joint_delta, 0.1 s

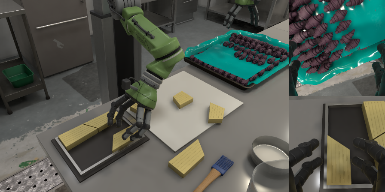R joints 16 17 34 36 111 93 -35, 565 -502 62, -2 -67 -75, -100 5 -1, 54, tips 18 -36 146, 18 34 146, -18 34 146, -18 -34 146. L joints 23 -17 58 77 116 156 150, 443 338 137, 4 -3 -100, -52 -86 0, 126, tips 18 74 147, 18 -74 147, -18 -74 147, -18 74 147. Torso joints 809. Base. Camera 968 -788 546, -59 54 -60, 67 74 1

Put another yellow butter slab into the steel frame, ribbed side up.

R491545478474478492503513t500494500i500507500m500507500r500493500 L500501499499500500501500 B500500500
